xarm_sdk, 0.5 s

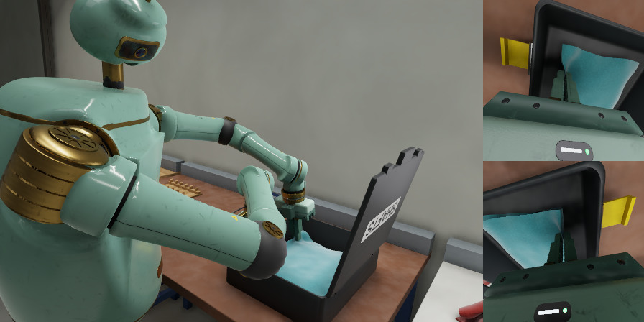R 401 119 58, 16 4 -99, -71 70 -8, 5. L 520 241 58, 16 5 -99, 71 -70 8, 4. Base. Camera 262 -658 509, 9 97 -24, 100 -8 4
right.set_servo_cartesian([400.8, 119.0, 58.5, -175.1, 8.1, -134.0])
right.set_gripper_position(39)
left.set_servo_cartesian([519.7, 241.0, 58.0, 175.5, -8.2, 45.9])
left.set_gripper_position(29)
base.move(0.0, 0.0, 0.0)

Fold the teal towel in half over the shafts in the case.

right.set_servo_cartesian([397.6, 122.2, 51.1, -176.1, 8.1, -134.2])
right.set_gripper_position(109)
left.set_servo_cartesian([516.8, 243.7, 51.6, 176.2, -8.2, 45.8])
left.set_gripper_position(145)
base.move(0.0, -0.3, 0.0)
